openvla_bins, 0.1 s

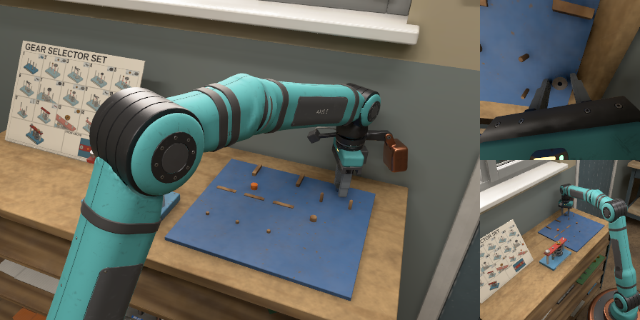R 255 67 1044, -3 85 52, -1 -53 85, 40. Base. Camera 619, 3 -85 -52

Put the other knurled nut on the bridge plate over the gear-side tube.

128 128 128 128 128 128 43 128 128 128
